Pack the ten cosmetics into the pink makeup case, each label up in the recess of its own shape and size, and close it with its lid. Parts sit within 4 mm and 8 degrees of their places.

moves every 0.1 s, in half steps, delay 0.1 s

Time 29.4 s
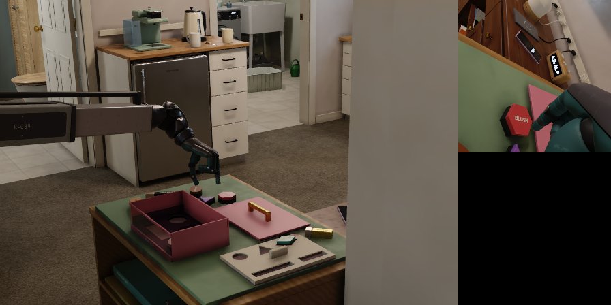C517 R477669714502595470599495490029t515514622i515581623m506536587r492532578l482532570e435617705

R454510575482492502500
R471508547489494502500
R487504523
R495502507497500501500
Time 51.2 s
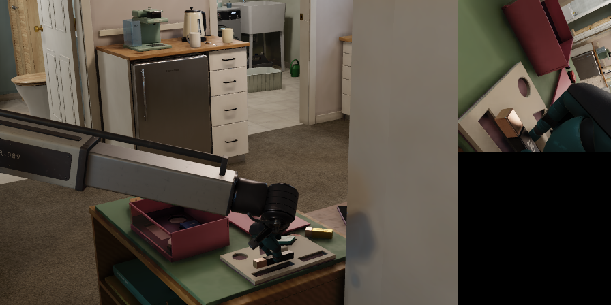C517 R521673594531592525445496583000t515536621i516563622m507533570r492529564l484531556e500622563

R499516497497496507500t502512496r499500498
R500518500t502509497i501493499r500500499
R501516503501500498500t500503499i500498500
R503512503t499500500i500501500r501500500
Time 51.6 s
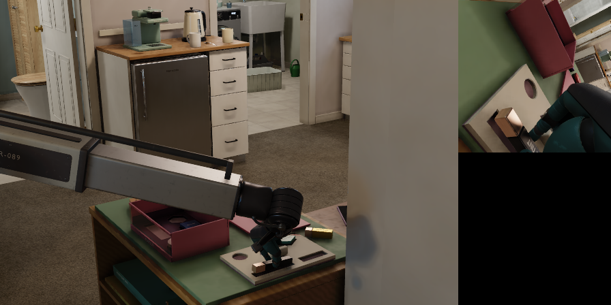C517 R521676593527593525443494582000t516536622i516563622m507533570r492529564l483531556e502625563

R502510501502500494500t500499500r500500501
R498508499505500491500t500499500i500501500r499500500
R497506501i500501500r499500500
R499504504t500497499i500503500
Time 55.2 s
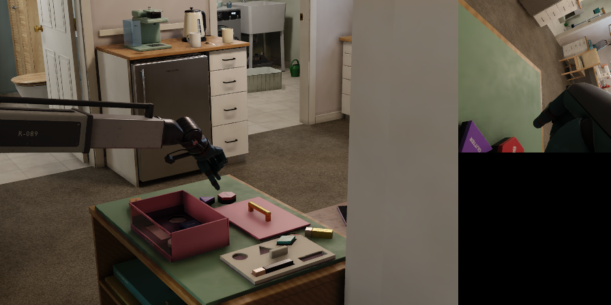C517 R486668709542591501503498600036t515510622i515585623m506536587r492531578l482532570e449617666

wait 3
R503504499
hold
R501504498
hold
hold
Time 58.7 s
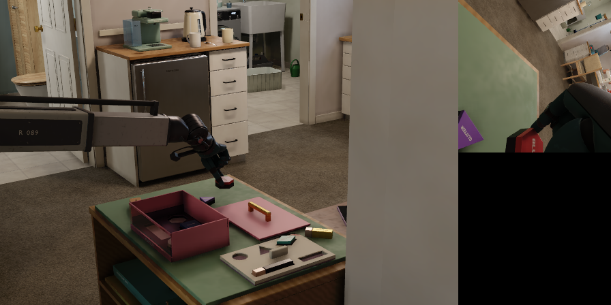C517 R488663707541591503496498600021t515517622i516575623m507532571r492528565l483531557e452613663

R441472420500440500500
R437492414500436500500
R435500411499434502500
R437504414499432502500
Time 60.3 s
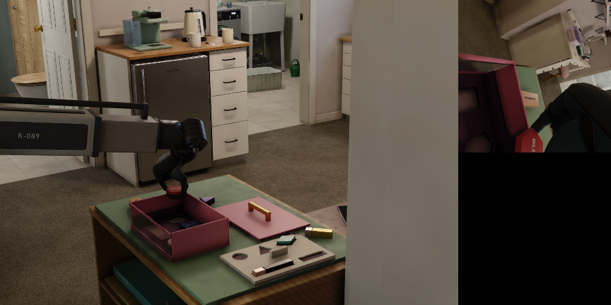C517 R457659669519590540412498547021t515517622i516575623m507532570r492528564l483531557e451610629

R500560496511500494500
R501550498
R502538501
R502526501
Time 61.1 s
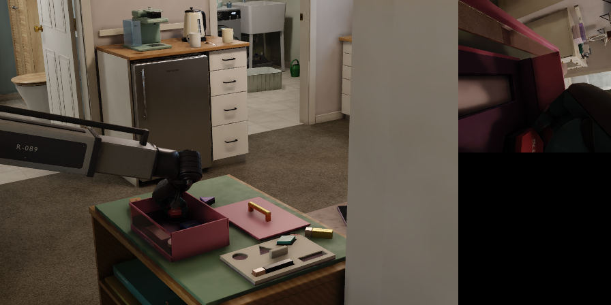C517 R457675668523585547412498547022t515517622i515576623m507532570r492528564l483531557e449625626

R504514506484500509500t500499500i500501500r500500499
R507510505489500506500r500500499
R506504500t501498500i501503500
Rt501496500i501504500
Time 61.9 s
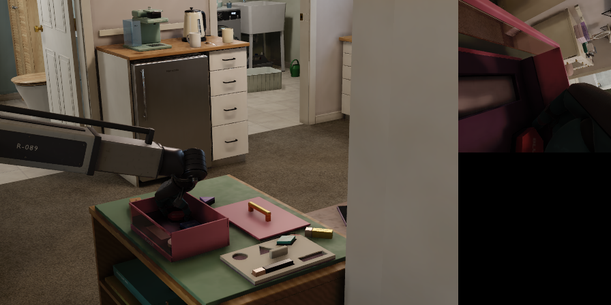C517 R458677668519590539412498548030t515512622i516581623m507532571r492528565l483531557e452625629

R500496500m499503509r499503507l500500506
R501486498m499503508r499502505
R503466497r500502504l500501502
R506448496r500501503l500501502
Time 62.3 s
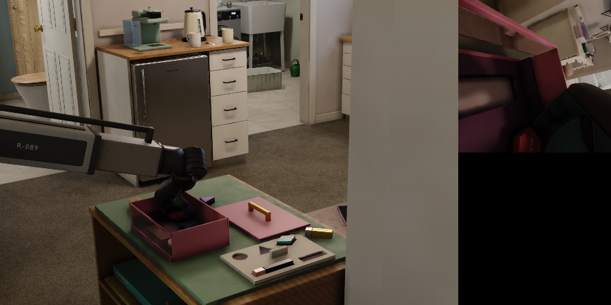C517 R458675668519590539412498548031t515512622i515583623m506535583r491531574l483531564e452623629

R506438496r500500503l500501506
R504440500m500500501
R502458501
R502478501
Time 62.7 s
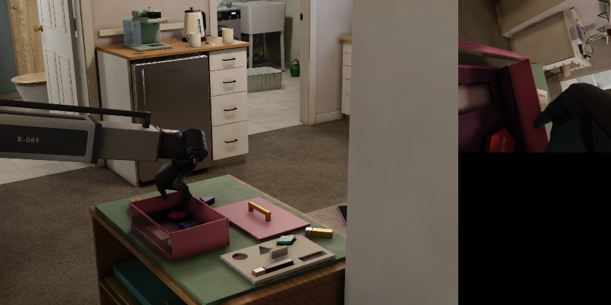C517 R458663667519590539412498548032t515512622i515583623m506536586r491531578l482532569e452612628

R502494501l500501501
hold
hold
hold
Rt500498500i501503500m500502504
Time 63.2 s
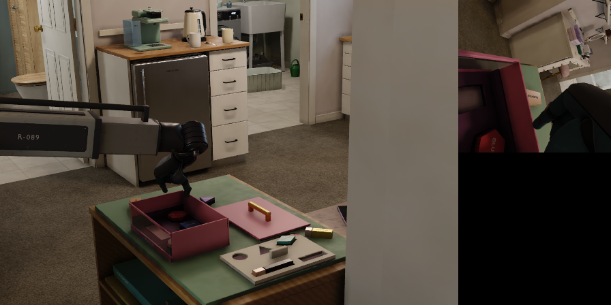C517 R458659667519590539412498548032t515512622i515583623m506536587r491531579l482532570e452610628

Rt500491501i502510499m499513520
Rt500483501i505516498m498533533
Rt500481499i504517496m498553531
Rt500485499i506512497m501556518
Rm502536505
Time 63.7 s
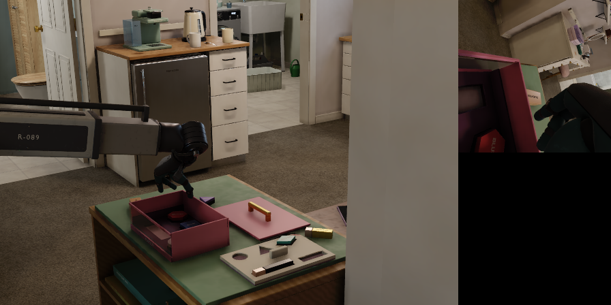C517 R458659667519590539412498548068t515498623i519597621m505565618r491531579l482532570e452610628

Rm502520499
hold
Rt500502500i501499501m500499500
R502498501t500506500i500495502m500493500
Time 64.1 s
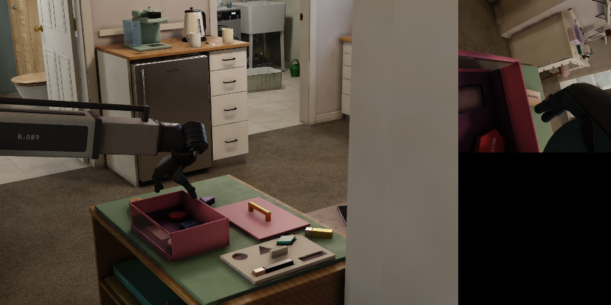C517 R458659667519590539412498548093t515490622i523603619m506604623r491531579l482532570e452610628

R502492501498502499500t500509500i500492502m500489500
R504488506497510501500t500510500i500490503m500489500
R506488513497520503500t500510499i500490502m500489500
R510494523494534504500t500511500m500489500
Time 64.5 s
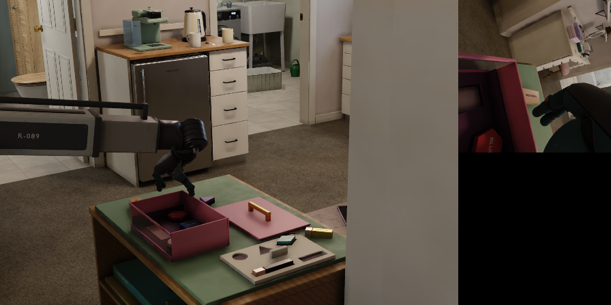C517 R459657668520590538414498550081t515498622i524596621m506594623r491531579l482532570e452608628

R513500533493548508500t500511500i500492501m500489500
R515502540492558510500t500510500i500491500m500490500
R518502543492564510500t500507500i500493500m500495500
R520502544494566511500t500506500i500495500m500496500
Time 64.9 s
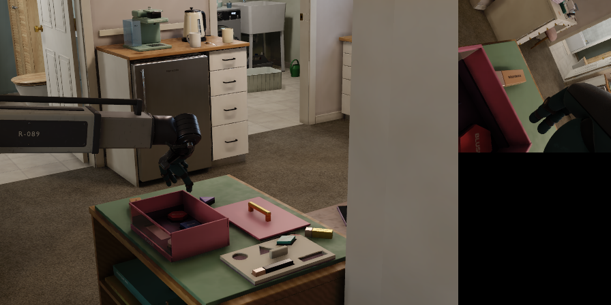C517 R462656674526593525435498576057t515511622i524586623m506581623r491531579l482532570e447606632

R520502544496566511500t500505500i500494500
R520502544498566512500t500498499i500496500m500497499r500500499
R520502544500564511500t500496500i500498500m500499500
R520500542500564511500t500499500i500499500
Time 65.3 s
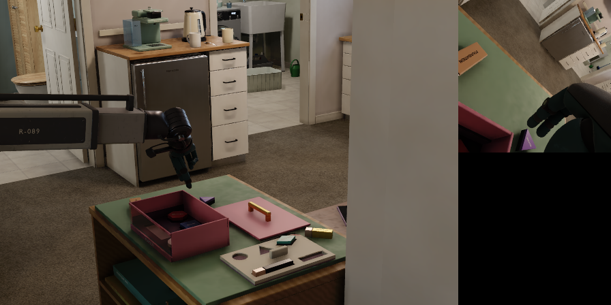C517 R466656683525597507479498598045t515517622i524578623m506577623r491531579l482532570e441605640

R520500542502566511500t500502500m500501500
R520502542504564512500t500504500
R522502543506564513500i500498500m500499500
R523502541506566511500t500507499i500496500m500496499r500499497l500500498
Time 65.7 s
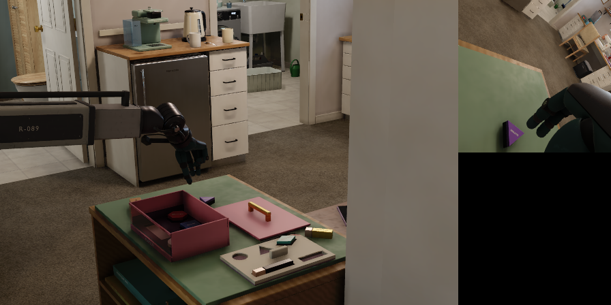C517 R470656691516599498527498596046t515516622i524577623m506577623r491531579l482532570e437604650

R521504540507566509500t500502500i500499500m500500501r500500499l500500501
R521510540508564507500t500504499i500499500m500499500r500500499l500500501
R521522540510564508500t500498500i500502500m500502500r500500501
R517544534511556506500
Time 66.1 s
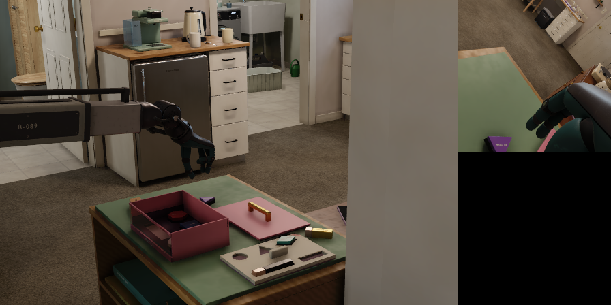C517 R474657700506600497570498572040t515520622i524575623m506575623r491531578l482532570e435605663

R515562527507546505500m500502500
R511554517504530501500
R505534508502514501500r500500499
R501518503502506501500
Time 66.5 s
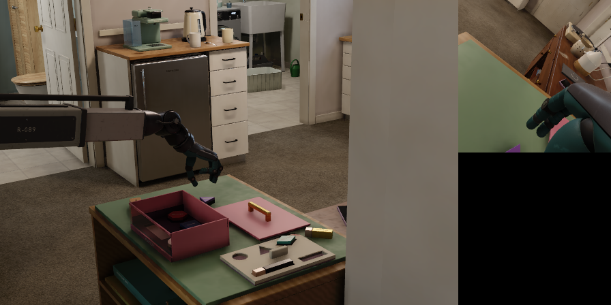C517 R477667706502600501590497544043t515519621i524576623m506577623r491531579l482532570e435614673

hold
hold
hold
R503518497
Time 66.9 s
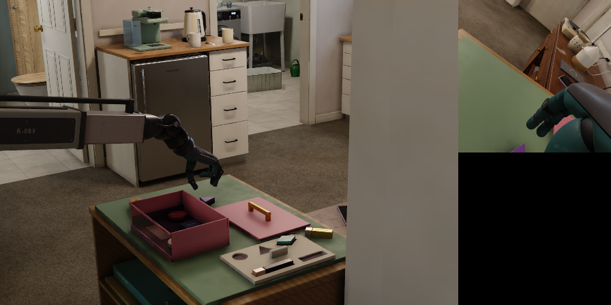C517 R477669706502600502591497541043t515518622i524577623m506577623r491531578l482532570e434616674

R507534494498500499500t500501500i500499500m500499500
R509542493t500503500
R507542494t500508499i500497500m500496499r500499496l501500498
R504532495t500502500i500498500m500498500r500500499l500500501
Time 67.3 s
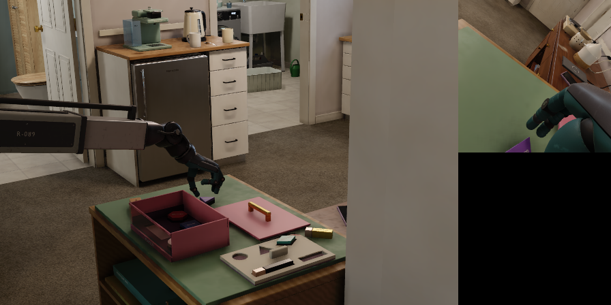C517 R478675705503600501591497541041t515520622i524576623m506576623r491531578l482532570e435620673

R503522497t500503500i500495500m500495500l500500501
R503512499t500502501m500496501r500500501
Ri500496500
Rt500503500i500496500m500496500
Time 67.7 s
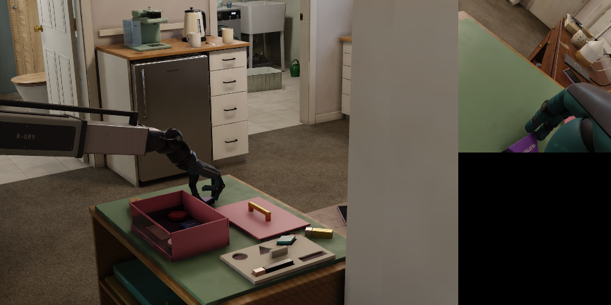C517 R478679705503600501591497541032t515524622i524571623m506571623r491531578l482532570e436624673

Rt499504500i500496500m500495500
Rt500501500i500499500m500499500
Rt500505499i500499500m500498499r500500498l501500499
R500502500t501510497i499497499m500496498r500499496l501500497
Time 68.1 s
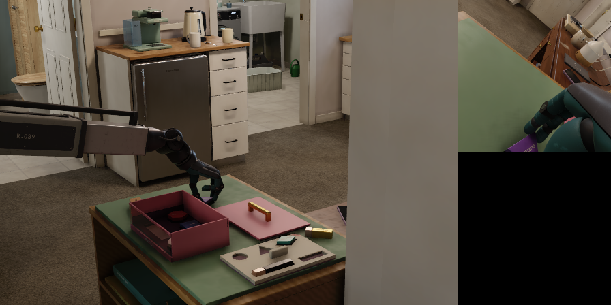C517 R478679705503600501591497541029t515525622i524569623m506569623r491531578l482532570e436624673

R500494500t501512497i499495499m500494498l502499496
R503480499r500499496l502499496
R507464488t501511497i499493499m500494498r500499496l502500496
R514454473498504499500i499494499r500499496l502500496
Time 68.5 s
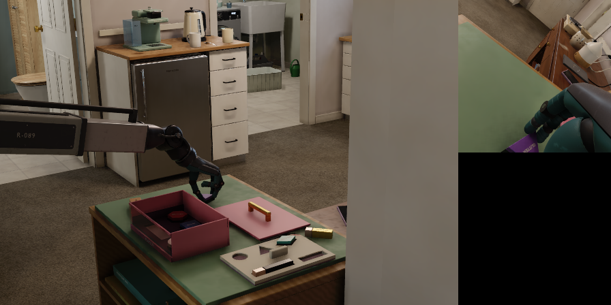C517 R479676704503600501591497541026t516527622i524569623m506568623r492530575l483531566e436622673

R527466446498508499500r500499496l501499496
R542484418500512500500r500499496l501499496
R552498398500514500500
R555502390500516500500r500499496l500500497
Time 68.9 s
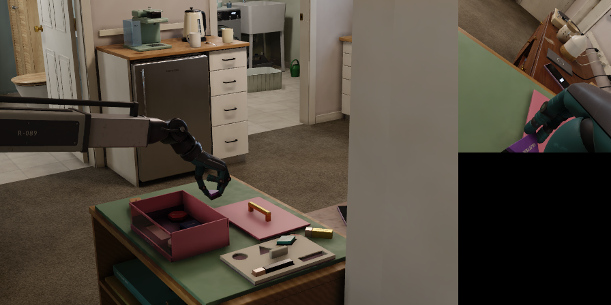C517 R485669690503600500594497535026t516527622i524568623m506568622r492529570l484530561e439616664

R555502388500516500500
R556502387500516500500r500499496
R555502388498516499500r500500496l500501499
R556502387498516499500
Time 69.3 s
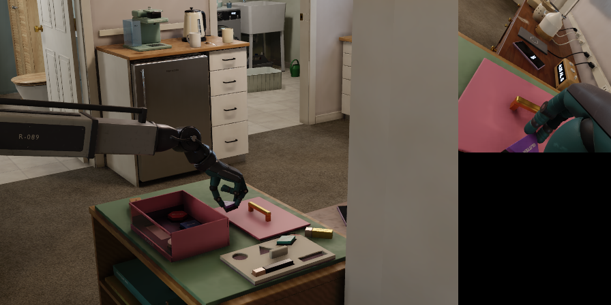C517 R497669666503600501597497524026t516527622i524568623m506568622r492528567l483530558e447615646

R555502388498516499500
R556504387498516499500
R555504388500516500500r500501497l501500500
R555504390500516500500
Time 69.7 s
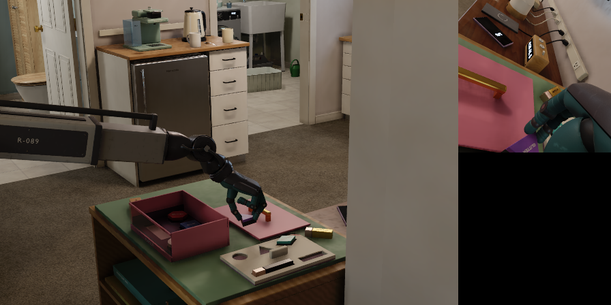C517 R509669641503600500599497512026t516527622i524568623m506568622r492528565l483531557e456615628

R549508401498514499500
R542512418498512499500
R527516446498508499500
R514516475
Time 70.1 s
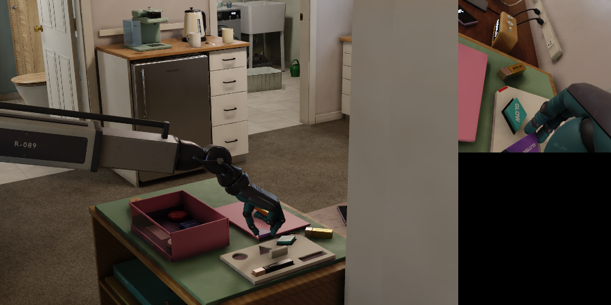C517 R518670621503600500600497503026t516527622i524568623m506568622r492529564l483531556e465616612

hold
R502504501
hold
hold
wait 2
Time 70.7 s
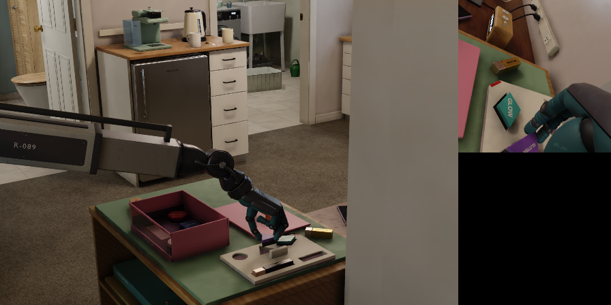C517 R519672619503600500600497502026t516527622i524568623m506568622r492529564l483531556e467618610

R499502504
hold
hold
hold
R499514502487502501500
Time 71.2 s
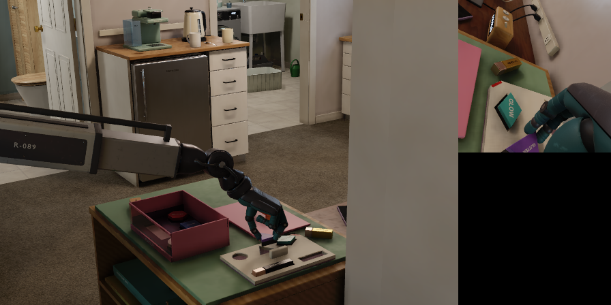C517 R519671619503600500600497502026t516527622i524568623m506568622r492529564l483531556e466618610

R497522503476502502500
R499522504481500499500
R499518504t500508498i500496499m500496499r500500499
R501516503500500500500t500503500i500499500m500499500
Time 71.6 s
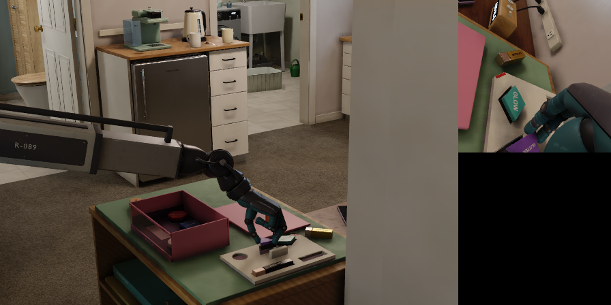C517 R519675619503599488600497502026t516527622i524568623m506568622r492529564l483531556e466620615

R501514503506500500500t500499500i500501500m500501500r499500500
R501512498515500501500r499500500
R500510494521500502500t500499500i499501500m500501500r500500499
R500508496515500499500t500499500m500501500r500500499
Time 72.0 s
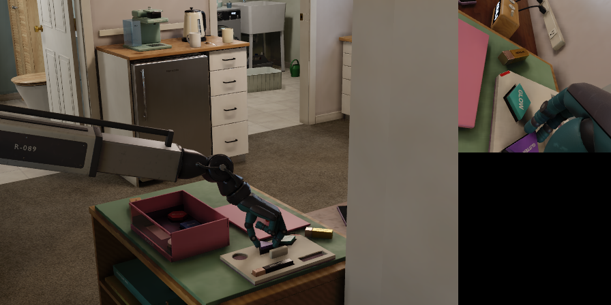C517 R519677620502600493600498502028t515526622i524570623m506569623r492529565l483531556e466622613

R501504498t500497500i500503500m500503500
Rt500495500i500506500m500506500r500500503l500499503
Ri500506500m501506500r499501507l500500505
Ri500503500m501503500r499501505l499501510
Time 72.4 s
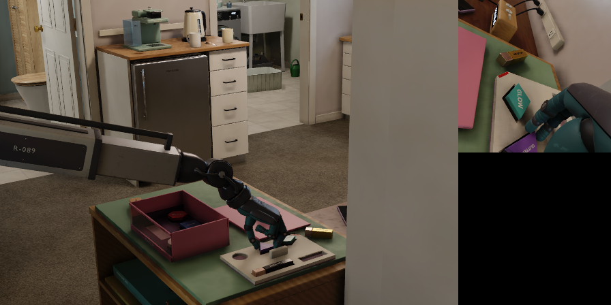C517 R519678619503600500600497501034t515523622i524573623m506572623r492529565l483531557e466623610

Rt500498500r499500503l499501507
Ri500499500r500501503
R502494501r500501503l500501502
R499478502r500501503l501501502
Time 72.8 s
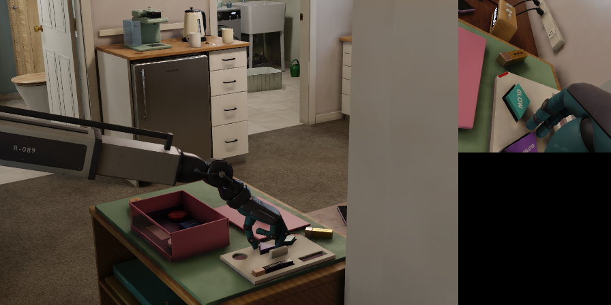C517 R519678619503600500600497501040t515520622i524576623m507575623r491530572l482531565e466623610

R498446506500498500500r500501503l500501502
R492418514502494501500r500501503l500501502
R476410536504486501500r500501503l500501502
R460418560506476502500l500500504
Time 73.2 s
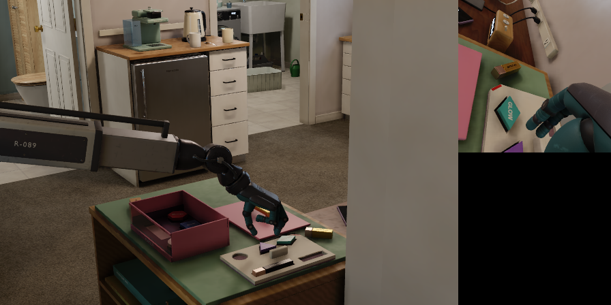C517 R518666621503600500600497503040t515520622i524575623m507575623r492531576l482532567e465613611

R445448582507466503500
R433478597510458502500
R429498601511456504500
R428504605512456507500
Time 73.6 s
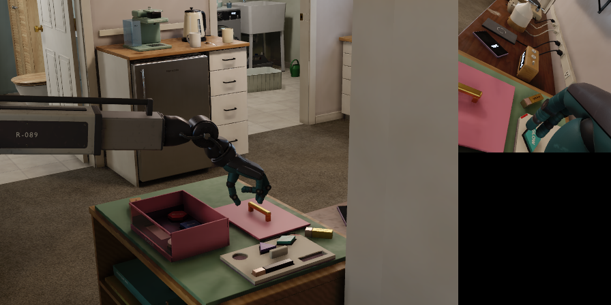C517 R506653637501600506596497527040t515520622i524575623m507575623r492532578l482532570e456602616

R427506607512456507500
R430506606512456507500
R430506606512456509500
R429508608509454510500
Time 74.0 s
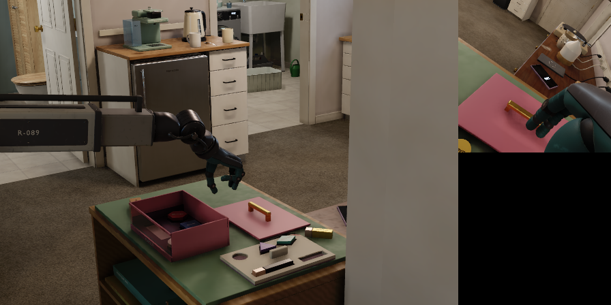C517 R490653660494599513583498556040t515520622i524575623m507575623r492532578l482532571e450603626

R429510608509454510500
R430510606509456510500
R430510606508456512500
R428512610508456514500
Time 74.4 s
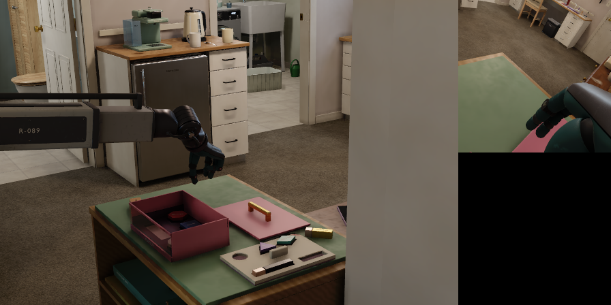C517 R475654683483598515560498580040t515520622i524575623m507575623r492532578l482532571e448604640

R431512608506456513500
R431512608506456513500
R428512610506456513500
R430512606504456512500
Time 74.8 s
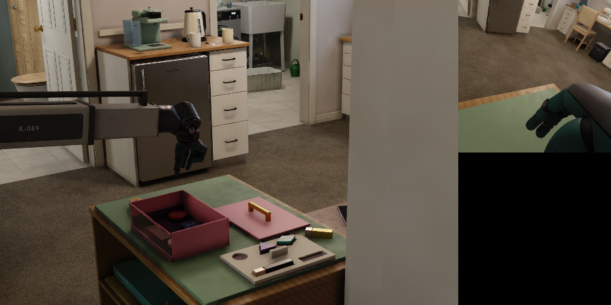C517 R459655706471595511531499595040t515520622i524575623m507575623r492532578l482532571e448606659

R438510596502460511500
R447510583502466511500
R467508554502478507500
R483506528500490504500
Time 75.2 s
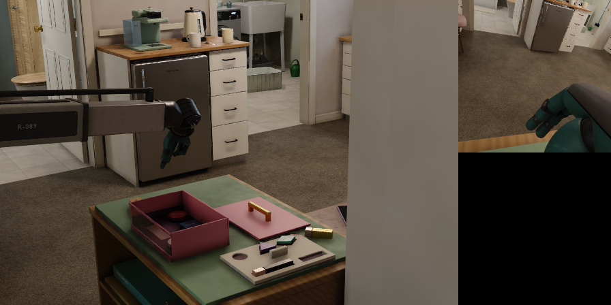C517 R444656726461592502502498600040t515520622i524575623m507575623r492532578l482532571e448609681

R494504511
hold
hold
hold
